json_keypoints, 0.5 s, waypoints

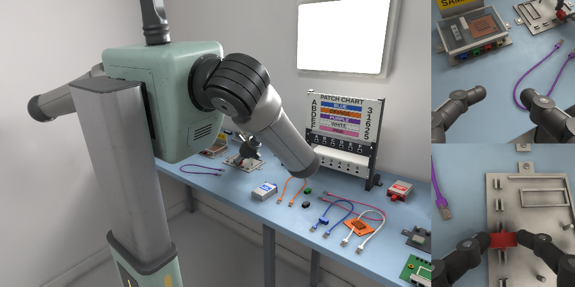R 501 163 38, 10 64 -76, 99 0 13, 24, tips 0 -22 145, 23 89 140, 0 20 146, -23 89 140. L 339 445 165, 62 -35 -70, -49 -87 0, 34, tips 0 27 145, 23 -100 131, 0 -25 147, -23 -100 131. Base. Camera -380 -638 660, 62 67 -40, 70 -70 -9
{"right": {"points": [488.9, 86.0, 129.8, 479.6, 162.7, 35.4, 523.2, 162.5, 41.2], "thumb": [0.0, -21.6, 144.9], "index": [23.0, 89.0, 139.6], "middle": [0.0, 20.1, 146.5], "ring": [-23.0, 89.0, 139.6]}, "left": {"points": [265.0, 487.0, 249.4, 325.8, 421.1, 165.3, 352.5, 468.4, 165.0], "thumb": [0.0, 26.9, 145.0], "index": [23.0, -100.4, 131.1], "middle": [0.0, -25.1, 146.7], "ring": [-23.0, -100.4, 131.1]}, "base": [0.0, 0.0, 0.000]}

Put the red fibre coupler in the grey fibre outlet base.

{"right": {"points": [487.9, 86.7, 119.3, 486.7, 162.7, 25.3, 515.5, 162.6, 29.3], "thumb": [0.0, -17.2, 143.8], "index": [23.0, 88.7, 139.8], "middle": [0.0, 13.4, 144.6], "ring": [-23.0, 88.7, 139.8]}, "left": {"points": [265.1, 486.9, 249.6, 326.0, 421.1, 165.3, 352.5, 468.2, 165.1], "thumb": [0.0, 27.1, 144.9], "index": [23.0, -103.5, 128.1], "middle": [0.0, -25.4, 147.0], "ring": [-23.0, -103.5, 128.1]}, "base": [0.1, 0.2, 0.000]}
